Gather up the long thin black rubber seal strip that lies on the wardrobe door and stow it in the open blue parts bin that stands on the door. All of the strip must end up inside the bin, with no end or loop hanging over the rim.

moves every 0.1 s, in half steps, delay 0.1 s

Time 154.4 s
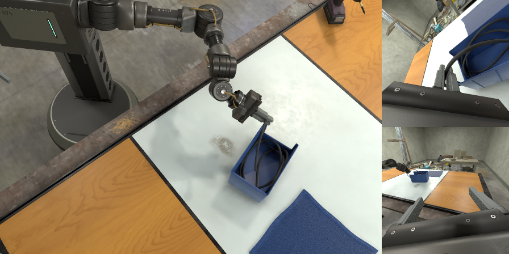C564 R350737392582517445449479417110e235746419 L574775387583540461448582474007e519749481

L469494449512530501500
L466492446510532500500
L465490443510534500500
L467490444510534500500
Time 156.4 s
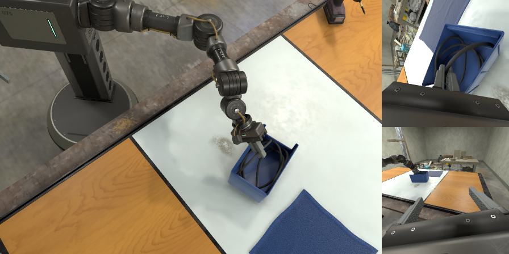C564 R350737392582517445449479417110e235746419 L570787362555568451432570521007e517738456

L523524515505484506500
L517518511504488505500
hold
hold
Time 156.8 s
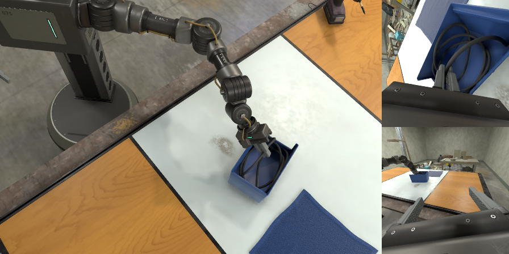C564 R350737392582517445449479417110e235746419 L574791364556571458428567517007e516737453

hold
L498498493500498497500
L495498486501496496500
L493498482502496497500
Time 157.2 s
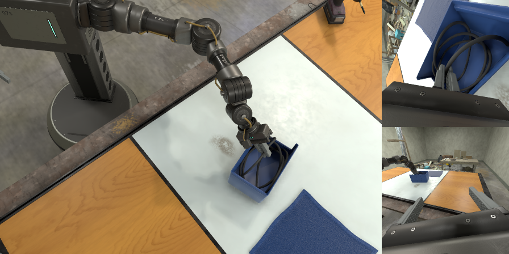C564 R350737392582517445449479417110e235746419 L574791364557571458428568516007e515737451

L495498484502496497500
L495498486501496496500
L497498490501498496536
L496498495e497490490
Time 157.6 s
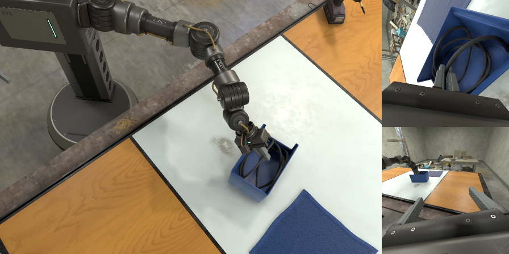C564 R350737392582517445449479417110e235746419 L573790360560570461430570515007e514736447

Le498492499
hold
hold
hold
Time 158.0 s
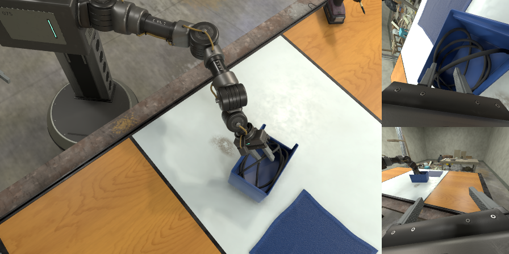C564 R350737392582517445449479417110e235746419 L572790360561569461430570515043e514735447

hold
L500500500
hold
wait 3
L494486505497498500500
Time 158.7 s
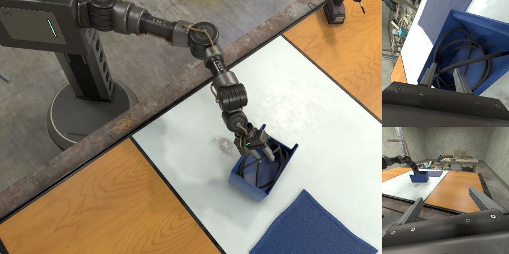C564 R350737392582517445449479417110e235746419 L572790360561569461430570515043e514735446

L490470510
L485458513496498499500
L481450515493498500500
L475446519490496500500
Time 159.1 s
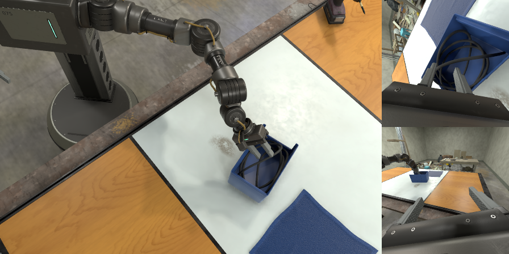C564 R350737392582517445449479417110e235746419 L569781363562567459430570510043e515735452

L470444520486496502500
L464442520480494503500
L459438524474494505540
L453436525470494507540
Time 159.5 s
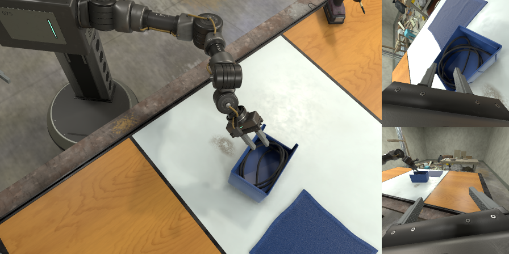C564 R350737392582517445449479417110e235746419 L562770367562563453428570499043e518737461

L451436528468494509540
L451438525467494510540
L451438525467494510540
L452442524469496511532
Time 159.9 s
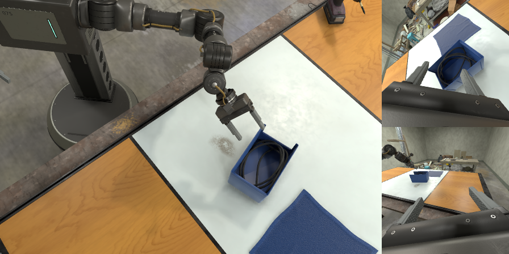C564 R350737392582517445449479417110e235746419 L550755373560553440424561478100e519741469

L457448523472498514500
L465456516476498512500
L476468512483498509500
L485482506
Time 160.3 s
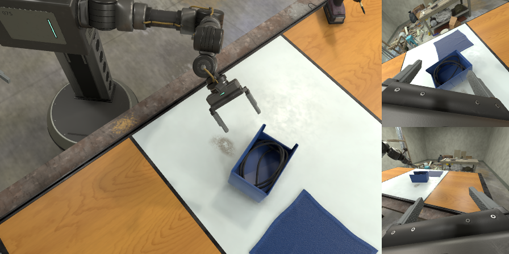C564 R350737392582517445449479417110e235746419 L544747377557547433420551468110e519743473

hold
L498500499
L498500499500500500500
hold
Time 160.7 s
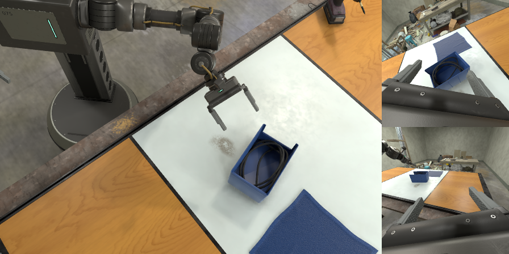C564 R350737392582517445449479417110e235746419 L543747377557547433420551468110e519743473

L500500500
hold
hold
hold
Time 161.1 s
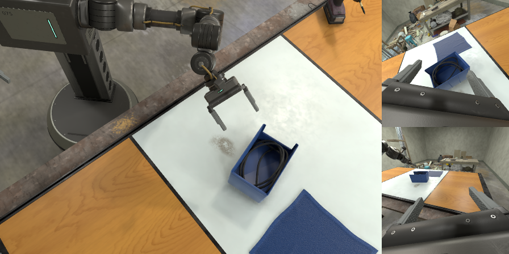C564 R350737392582517445449479417110e235746419 L543747377557547433420551468110e519743473

hold
hold
hold
hold
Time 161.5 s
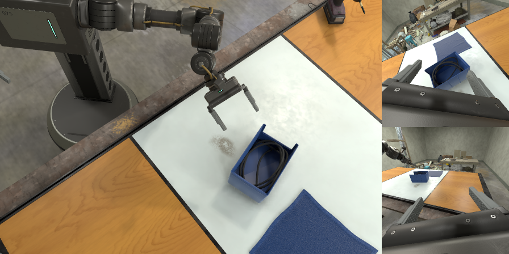C564 R350737392582517445449479417110e235746419 L543747377557547433420551468110e519743473

done
